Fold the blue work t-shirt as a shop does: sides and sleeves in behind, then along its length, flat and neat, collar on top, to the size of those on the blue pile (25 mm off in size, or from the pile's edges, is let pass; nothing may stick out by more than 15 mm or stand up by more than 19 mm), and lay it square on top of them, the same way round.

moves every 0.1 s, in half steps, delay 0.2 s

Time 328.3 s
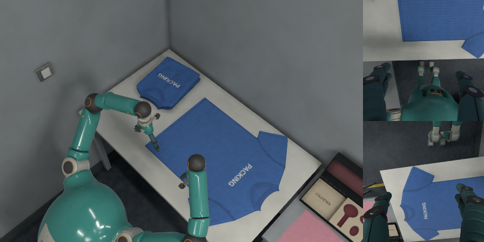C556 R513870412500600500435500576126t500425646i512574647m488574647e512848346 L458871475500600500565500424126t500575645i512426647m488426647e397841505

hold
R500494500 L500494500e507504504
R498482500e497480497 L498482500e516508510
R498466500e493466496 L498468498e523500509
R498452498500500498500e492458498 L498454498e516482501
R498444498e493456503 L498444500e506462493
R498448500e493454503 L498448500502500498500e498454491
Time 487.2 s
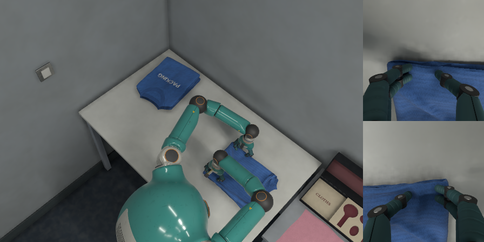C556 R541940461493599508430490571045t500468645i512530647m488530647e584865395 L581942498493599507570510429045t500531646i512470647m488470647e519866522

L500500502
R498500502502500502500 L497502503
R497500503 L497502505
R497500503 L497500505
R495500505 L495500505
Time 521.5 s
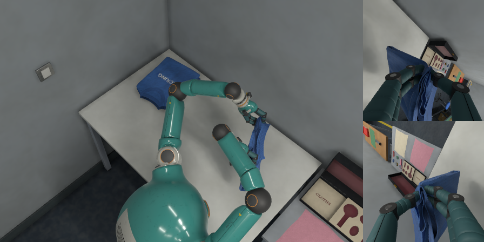C556 R575851432562577484425564520004t500488645i512508645m488509645e568810373 L589852486562577484574436480005t500516645i512495645m488493645e494842523

R535494479499486496500 L507492487499486494500
R535496479499486496500 L507494485499486496500
R535494479499486496500 L510496484499486496500
R535494481499488496500 L510496484499486496500
R537496481501488496500 L510496484501486496500
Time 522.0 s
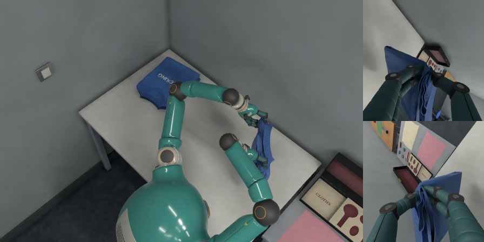C556 R585849426568573492428568508004t500488645i512508645m488509645e574810362 L591849483568573492572431492005t500516645i512495645m488493645e495841523

R537496481501486494500 L510496484501486496500
R537496481499486494500 L512496482499486496500
R539496482499486496500 L514496481499486496500
R539498482499486496500 L514498481499486496500e521484488
R534498483501488496500 L512500480501488496500
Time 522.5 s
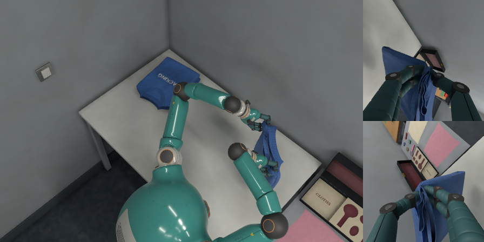C556 R595847421572570501430572499003t500488645i512508645m488509645e580812351 L594848478572570501570428501005t500516645i512495645m488493645e500839521

R530500486501490496500 L510498482501490496500
R523500491498492498500 L508500490498492498500
R515500495498494498500 L506500493498494498500
R509498498
hold
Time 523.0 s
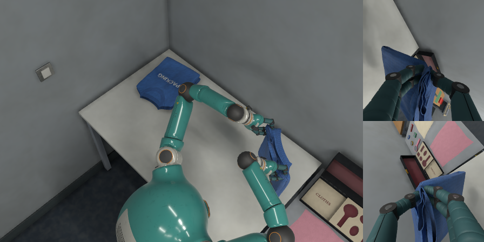C556 R604847417573567509433574492003t500488645i512508645m488509645e585815342 L597848474573567509567426508005t500516645i512495645m488493645e506836518

hold
R498500500
hold
hold
B499501502
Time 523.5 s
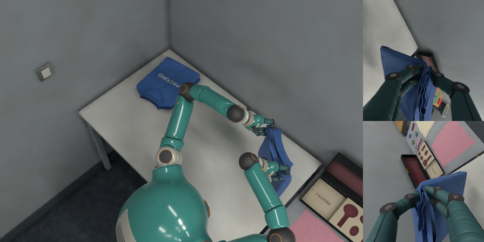C556 R605847417574567510434574491003t500488645i512508645m488509645e585815341 L597848473574567510566426509005t500516645i512495645m488493645e507836518

B497505509
B493512520
B489519532
B485524543
L495498503 B482528550
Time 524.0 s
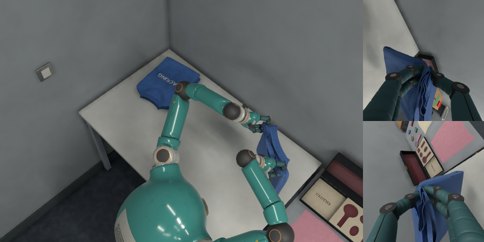C556 R601847424573567513434574488003t500488645i512508645m488509645e584815346 L591848480573567513566426512005t500516645i512495645m488493645e501836520

B480531555
B480532557
B480531557
B481529554
B483527548
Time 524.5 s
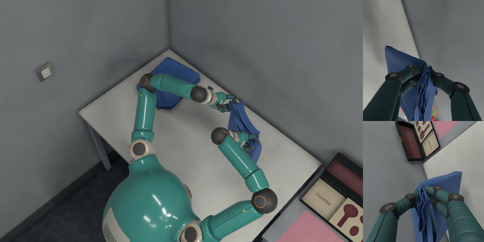C556 R574847458569567527438574475003t500488645i512508645m488509646e575815376 L553848511569567527562426525005t500515645i512495645m488493645e459836531

B486522540
B489516530
B494510518
B498505507
B501504507
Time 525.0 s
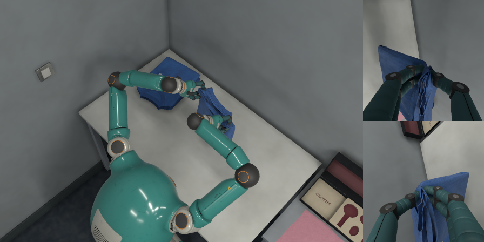C556 R549847480564567537443574466003t500488645i512508645m488509646e562815401 L521848528564567538557425534005t500515645i512494645m488493645e422836533

B504509515
B506517526
B508523535
B509528542
B510532548
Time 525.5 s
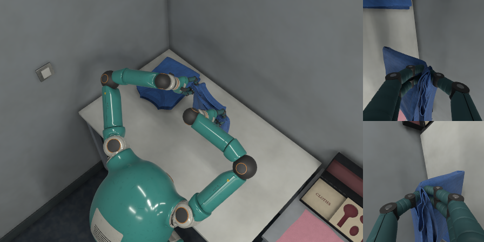C556 R543847490562567542445574462003t500488645i512508645m488509646e559815411 L511848537561567542555426538005t500515645i512494645m488493645e412836536

B510534551
B510534552
B510533551
B510531548
B509528543
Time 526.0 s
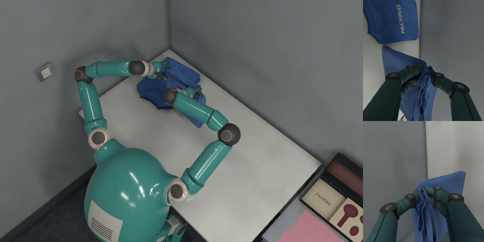C556 R515847523553567552453574452003t500488644i512508645m488509646e547815446 L475848563553567553547426548005t500515645i512494646m488493645e379836542

R502500498 B507524536
B506518528
B504511518
hold
hold
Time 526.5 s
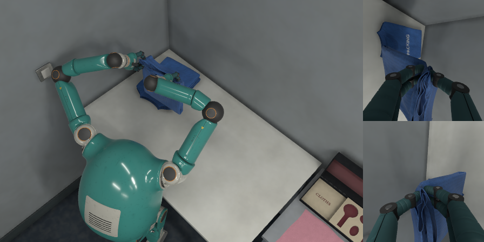C556 R491847543545567559460574446003t500489644i512508645m488509646e532815474 L445848577545567559539426554005t500515645i512494646m488492645e352836543

hold
hold
hold
hold
hold
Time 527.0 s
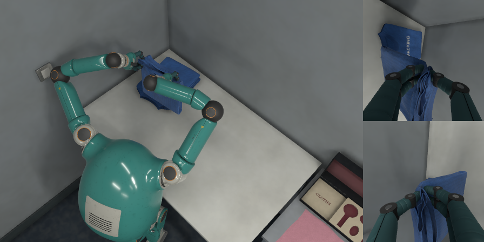C556 R491847543545567560460574446003t500489644i512508645m488509646e531815475 L445848577544567560539426554005t500515645i512494646m488492645e350836543

hold
hold
hold
hold
hold
hold
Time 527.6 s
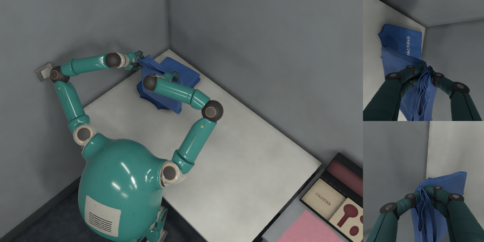C556 R491847543545567560460574446003t500489644i512508645m488509646e531815476 L445848577544567560539426554005t500515645i512494646m488492645e350836543

hold
hold
hold
hold
hold
hold
hold
L500500500
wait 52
R501500504 L501500504
R504500511502500498500 L504500511500500498500
R506500520 L506500520502500498500
R507500524503500497500 L507500526505500497500
R508502528505500497500 L508502530
R509502533505500497500 L507502532503500497500
R509502535505500497500 L511500535505500495500
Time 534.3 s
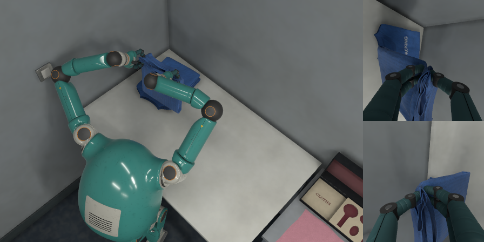C556 R492847547546565560461576447003t500489644i512508645m488509646e531816477 L446848581545565561539424552005t500515645i512494646m488493645e350837543

R509502535505500497500 L511502535505500497500
R509502535505500495500 L509502535505498497500
R511502533505500495500 L509502535505498495500
R511502533505500497500 L511502535505500495500
R509502533505500497500 L511502533505500497500
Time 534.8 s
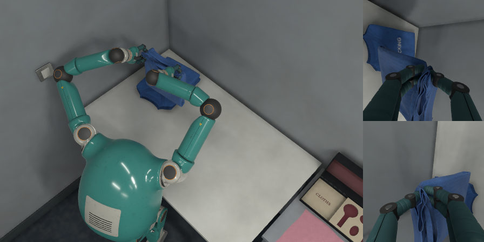C556 R494847557548561563463579451003t500489644i512508645m488509646e529818481 L449849590547562563536421550005t500515645i512494646m488493645e352839545

R509502533505500497500 L509504533505500497500
R511502533505500497500e494504507 L509504535505500497500
R511504535505500497500e494504507 L509502535505500495500e507502504
R509504533505500495500 L511504535505500495500
R509504533505498495500 L511502533505500497500
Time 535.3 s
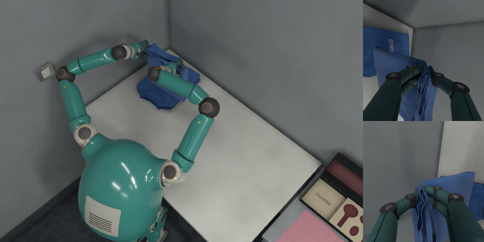C556 R497848566550557565465582454003t500488644i512508645m488509646e528821484 L452849600549557566534418546005t500515645i512494645m488493645e355841548

R509504533505498497500 L509504533505500497500
R511504533505500497500 L509504535505500495500
R511504533505500497500 L511504535505500495500
R509504533505500497500 L511504533
R511504533505500495500 L509504533505500497500
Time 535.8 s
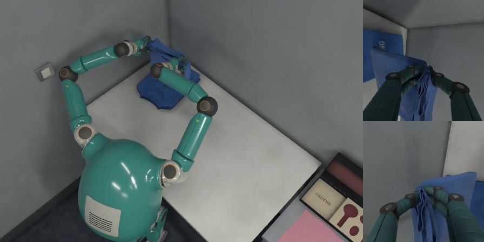C556 R500849576551553568468585458003t500488644i512508645m488509646e526823487 L455850610551552568532415542005t500515645i512494645m488493645e357843549

R511504533505500495500 L509504533505500495500
R509504533505500497500 L511504533505500495500
R511504533507500497500 L511504535505500495500
R511504533507500495500 L511504535505498495500
R511504533505500495500 L511504533505498495500
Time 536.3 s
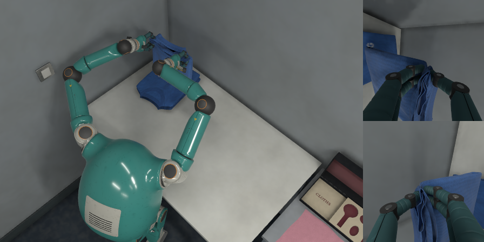C556 R503850585553548570471588461003t500488644i512508645m488509646e524826491 L458852619553548570529412538005t500515645i512495645m488493645e361846552

R509506533505500495500 L509506533507500495500
R509506533507500495500e490508510 L509506533507500495500e513504505
R511506533507500495500 L509506533505500495500
R514506532505500495500 L511506533505500495500
R512510531505498495500 L511508533505500495500
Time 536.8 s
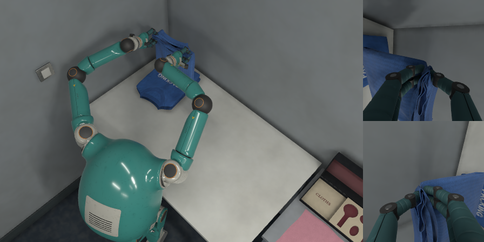C556 R506852595555542572474591466003t500488644i512508645m488509646e521830495 L461853629555542572525409534005t500515645i512495645m488493645e365848554

R511506533507498495500 L511506533505500495500
R511508533507500495500 L512508531507500495500
R509508533505500495500 L511508533507498495500
R512508531505500495500 L511508533505498495500
R512510531505500495500 L511510533505500495500
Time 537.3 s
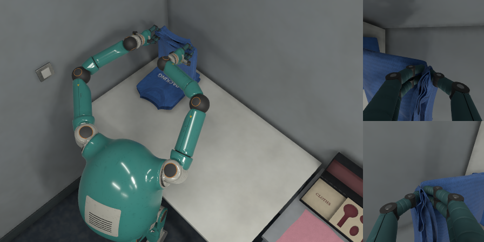C556 R509853603556537574478593471002t500488645i512507644m488509645e518834499 L464855637556537574522407530005t500515645i512495645m488493645e370851556

R511508533507500495500 L511510533507500495500
R509508533507500495500 L509510533507500495500
R512510531505500495500 L509510533505500495500
R512510531505500495500 L511510533505500495500
R511510533507500495500 L514510532507500495500
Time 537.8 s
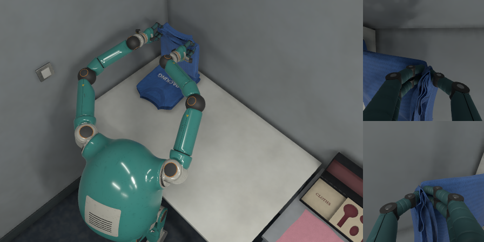C556 R512856613558530576482595476002t500488645i512507644m488508645e514840503 L467857647558530576518404524005t500516645i512495645m488493645e377855557

R511512533507500495500 L511510533507498495500
R512510531507498495500 L509510533505498495500
R512510531505498495500 L512512531505500495500
R512510531505500495500 L512512531505500495500
R510512531505500497500 L510510531505500495500
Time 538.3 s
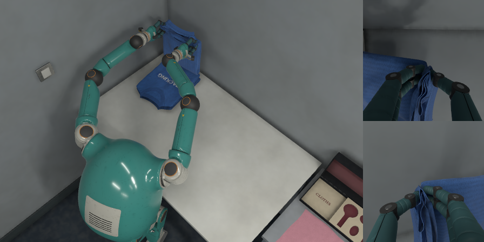C556 R516859622559523578486597482002t500488645i512507644m488508645e508847507 L470860656558523578514403519005t500516645i512495645m488493645e385859558

R509508526505500497500 L509508526505500497500
R506504518505500497500 L506506518505500497500
R504504511 L504502511
R503502505502500498500 L503502507
R500500502 L502500502
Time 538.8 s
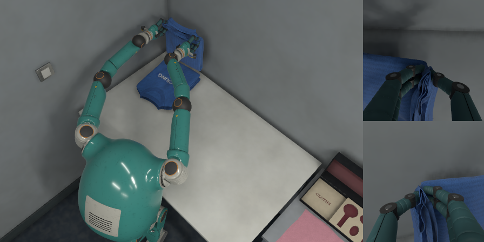C556 R518862630559519578489598485002t500488645i512507644m488508645e498855511 L473863664560518578511402514005t500516645i512495645m488493645e395863558

hold
hold
hold
hold
hold
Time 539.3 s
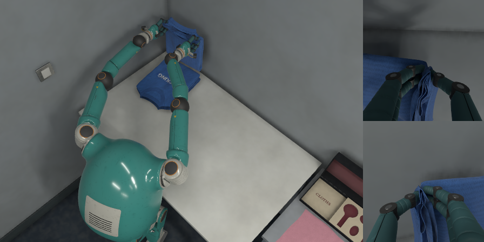C556 R519862631560517578489598486002t500488645i512507644m488508645e496857511 L473863665559517579510402514005t500516645i512495645m488493645e397863558

hold
hold
hold
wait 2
B505500500
B514501500
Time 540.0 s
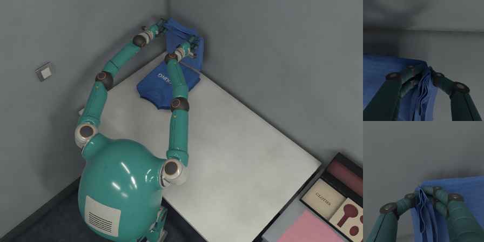C556 R519862631560518578489598486002t500488645i512507644m488508645e496857511 L473863665559517579510402514005t500516645i512495645m488493645e397863558

B518502500
B512502500
hold
hold
R498492491
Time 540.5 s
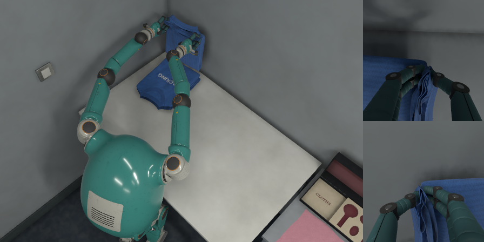C556 R521863637560518578489598486002t500488645i512507644m488508645e498857517 L476865671559518578511402514005t500516645i512495645m488493645e399863563

hold
hold
hold
hold
hold
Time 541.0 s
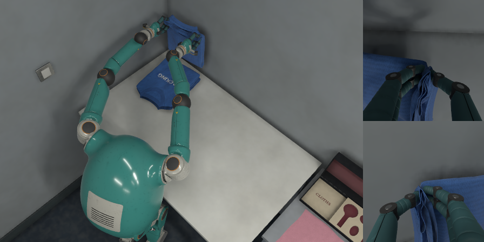C556 R520862636560518578489598486002t500488645i512507644m488508645e498857516 L475864670559518579511402514005t500516645i512495645m488493645e398863563

hold
hold
hold
hold
hold
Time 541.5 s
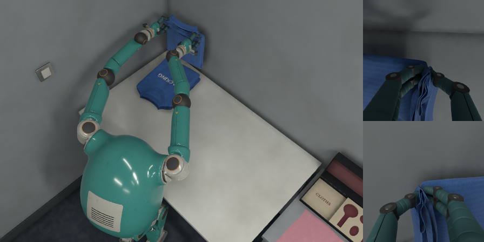C556 R520862636560518578489598486002t500488645i512507644m488508645e498857517 L475863670559517579510402514005t500516645i512495645m488493645e398863563

hold
hold
hold
hold
hold
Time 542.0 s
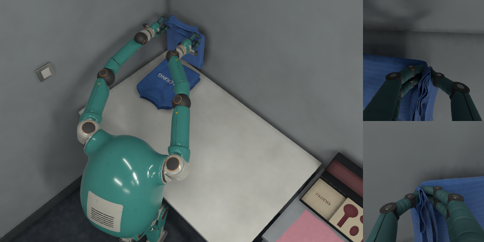C556 R520862636560517578489598486002t500488645i512507644m488508645e498857516 L475863670559517579510402514005t500516645i512495645m488493645e398863563

hold
hold
hold
hold
hold
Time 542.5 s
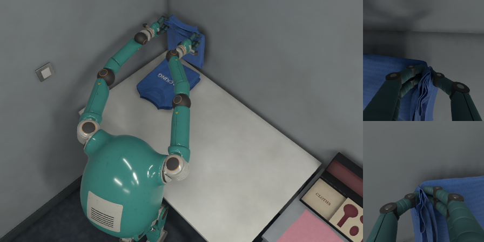C556 R520862636560517578489598486002t500488645i512507644m488508645e498857516 L475863670559517579510402514005t500516645i512495645m488493645e398863563

R500504500 L500504500
R500508500 L500508500
R500514498 L498514500
R500518498 L498516498
R498520498500500500500 L498520498
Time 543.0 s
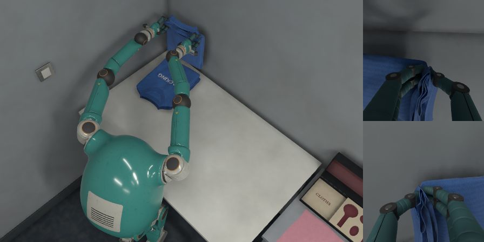C556 R520863636560518578489598486002t500488645i512507644m488508645e498857517 L475864670559517579510402514005t500516645i512495645m488493645e398864563

R497522497 L497524495498498500500
R497522495498498502500 L495522495
R497522495 L495520495
R495520493 L495520495500500502500
R493522492 L495522495
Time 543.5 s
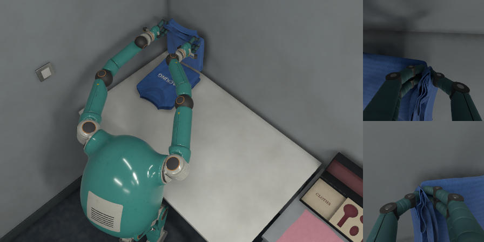C556 R520869635559519579489598485002t500488645i512507644m488508645e502858516 L474870669559518579510402515005t500516645i512495645m488493645e395866564

R495520495498500502500 L493518492498500502500
R495518493495500503500 L492518492496500501500
R492516490495500503500 L492516490495500503500
R492516490493500505500 L492516488493500505500
R490516488492500507500 L490514488490500506500
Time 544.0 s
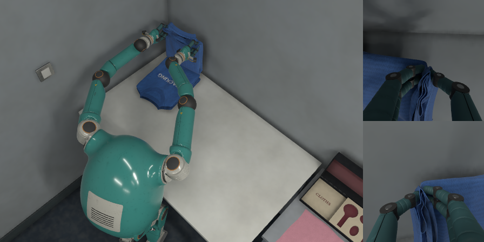C556 R518874633558521578488598483002t500488645i512507644m488508645e505858516 L473875667558520579512402517005t500516645i512495645m488493645e391869564

R491512486492500507500 L491514486490500506500
R489512485490500506500 L489512485492500507500
R487514483490500506500 L487514485492500507500
R487514485492500507500 L487514485490500506500
R491514486492500507500 L489514485490500506500
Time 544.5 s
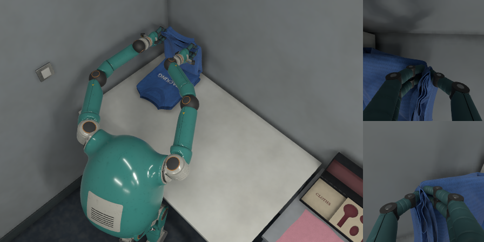C556 R516879630557530577482595476002t500488645i512507644m488508645e508857515 L470880663557530577518404524005t500516645i512495645m488493645e386868565

R491514486490500506500 L491514486493500505500
R491514486493500505500 L490514488493500505500
R488514487493500505500 L488514487493500505500
R488516487493500505500 L489514485493500505500
R491516486493500505500 L489516485493500505500
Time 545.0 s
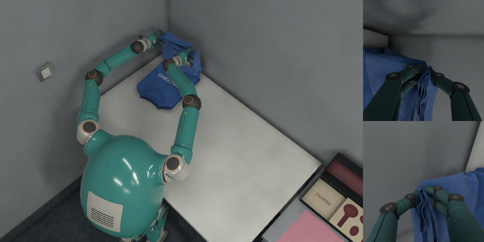C556 R512883626555539574477592469002t500488645i512507644m488508645e511855514 L467884659555538574523408531005t500516645i512495645m488493645e382867564

R491516486492500507500 L488516487493500505500
R490514488492500507500 L490516488492500507500
R490514488493500505500 L490516488492500507500
R491516486493500505500e502492498 L490514488493500505500
R491516486495502505500 L488514487493500505500e488490497
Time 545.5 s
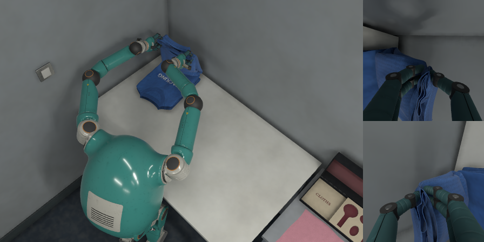C556 R509887622552547571472589463002t500488645i512507645m488509645e512855514 L464889655553546571527411537005t500515645i512495645m488493645e378867564

R488514487495500505500 L489514485493500505500
R488514487493500505500 L491514486493500505500
R491516486493500505500 L490516488493500505500
R491516486493500505500 L488514487493500505500
R490514488492500507500 L488516487493500505500
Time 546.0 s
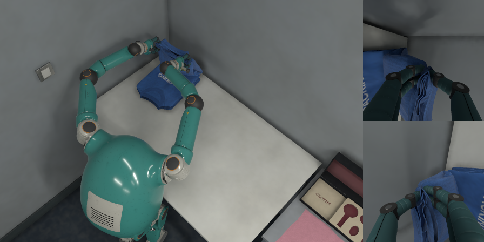C556 R506892618551553568468585458002t500488644i512508645m488509646e513854513 L461893652550553568532415543005t500515645i512495646m488493645e375865564

R488514487493500505500 L490514488493500505500
R490514488493500505500 L490512488493500505500
R494512490495500505500 L492512490495500505500
R495508493495500503500 L495510493495500503500
R495506495 L497506495
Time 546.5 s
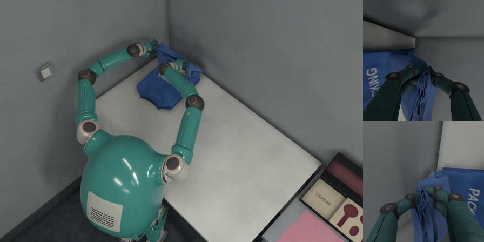C556 R504896615548560564465580452002t500489644i512508645m488509646e514855513 L458897648548559565535420548005t500515645i512494646m488493645e373865563

hold
L498500500
hold
hold
hold
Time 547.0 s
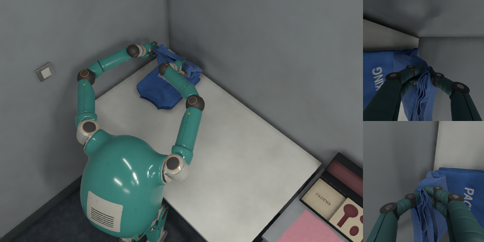C556 R503897613547562563463579450002t500489644i512508645m488509646e514855513 L457899647547561563537421549005t500515645i512494646m488493645e372865563

hold
R498500498500500502500 L498500498498500502500
R495502493498500502500 L495500495
R494504490498500502500 L494502490497500503500
R492502488495500503500 L490504488495498503500
R491504486495500505500 L489504485495500503500
R489506483495500505500 L487506485495500505500
R489508483493502503500 L487508485493500505500
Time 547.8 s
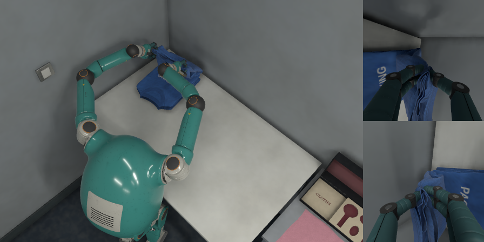C556 R501898611546564562462577448002t500489644i512508645m488509646e515855513 L456899645546564562538423551005t500515645i512494646m488493645e371864563

R489508483493502503500i500480490 L489506483493500505500
R487508485495500505500 L489508485493500505500
R489508485495500505500 L489508485493500505500
R489508485495500505500 L489508485493500505500
R489508485495500505500 L486508487495500503500
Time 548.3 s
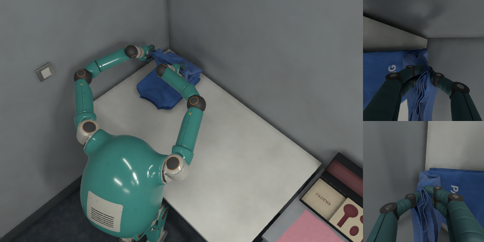C556 R498900607543569558459573445002t500489644i512508645m488509646e516854513 L453901641543569558541428555005t500515645i512494646m488493646e368863562

R489510485495500503500 L489510485495500503500
R489510485495500503500 L489512485495500503500
R490512488495500503500 L488510487495498503500
R490512488495500503500 L490510488495498503500
R491512486495500503500 L490512488495500503500
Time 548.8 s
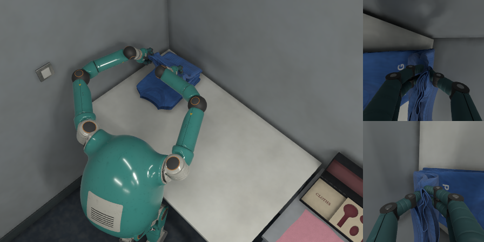C556 R495903603541573555456568442002t500489644i512508645m488509646e517855512 L449904637541573555544432559005t500515644i512494646m488492646e365863562

R491512486495500503500 L490514488495500503500
R490514488495500503500 L490514488495500503500
R490516488495500503500 L490514488495500503500
R490516488495500503500 L490514488495500503500
R490514488495500503500 L490516488495500503500
